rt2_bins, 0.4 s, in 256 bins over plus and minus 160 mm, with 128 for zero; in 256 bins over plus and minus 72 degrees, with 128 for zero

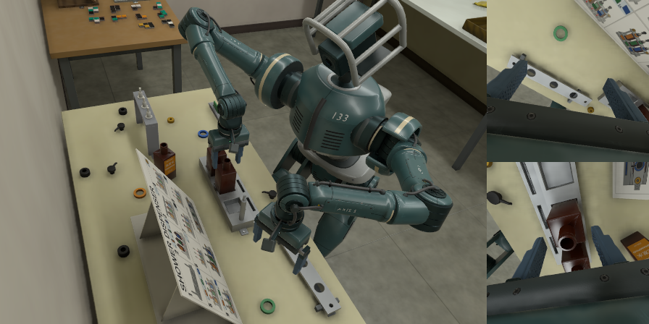R 345 -154 148, 0 -1 -100, 91 -42 0, 65. L 522 179 209, 0 0 -100, 0 -100 0, 110. Base. Camera 1007 422 995, -57 -44 -69, -67 73 9

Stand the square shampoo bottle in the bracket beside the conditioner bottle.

0 132 86 155 128 127 96 104 128 128 128 128 128 128 0 128 128 128
